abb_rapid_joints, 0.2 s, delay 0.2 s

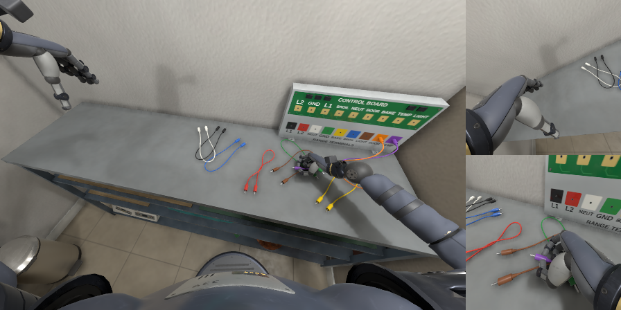R joints 0 60 -18 104 70 -34 31, 495 -300 17, 6 57 -82, 99 -10 0, 1, tips 17 35 107, 18 57 110, 7 45 63, -10 42 57, -22 42 51. L joints 74 64 -32 107 72 -104 30, 507 367 388, 0 0 -100, -100 0 0, 96, tips 15 12 123, 21 -106 124, 4 -106 125, -13 -107 122, -28 -104 102. Torso joints 752. Base. Head -2 52. Camera 126 -3 596, 62 -2 -79, -3 -100 0
T_ROB_R: MoveAbsJ [-0.2,60.4,-18.1,104.2,70.0,-33.6,31.4], vmax, fine, tool0;
T_ROB_R: g_MoveTo 1.4;
T_ROB_R: Set_thumb [17.4,34.7,107.0];
T_ROB_R: Set_index [18.4,57.3,109.6];
T_ROB_R: Set_middle [6.7,44.9,63.5];
T_ROB_R: Set_ring [-9.7,41.8,56.8];
T_ROB_R: Set_little [-21.6,41.7,51.5];
T_ROB_L: MoveAbsJ [74.2,63.6,-31.7,106.8,72.1,-103.6,29.8], vmax, fine, tool0;
T_ROB_L: g_MoveTo 96.0;
T_ROB_L: Set_thumb [15.0,12.0,123.1];
T_ROB_L: Set_index [21.1,-105.7,124.2];
T_ROB_L: Set_middle [4.0,-106.2,125.3];
T_ROB_L: Set_ring [-12.6,-106.9,121.5];
T_ROB_L: Set_little [-28.2,-104.4,102.2];
Set_torso [751.7];
Set_base [0.0,0.0,0.0];
Set_head [-1.9,51.8];

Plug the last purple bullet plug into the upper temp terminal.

T_ROB_R: MoveAbsJ [-0.5,64.0,-16.1,104.3,75.8,-34.2,29.0], vmax, fine, tool0;
T_ROB_R: g_MoveTo 0.0;
T_ROB_R: Set_thumb [19.3,53.5,95.2];
T_ROB_R: Set_index [22.6,37.0,95.8];
T_ROB_R: Set_middle [6.7,45.9,60.5];
T_ROB_R: Set_ring [-10.7,43.1,54.8];
T_ROB_R: Set_little [-21.6,42.7,49.5];
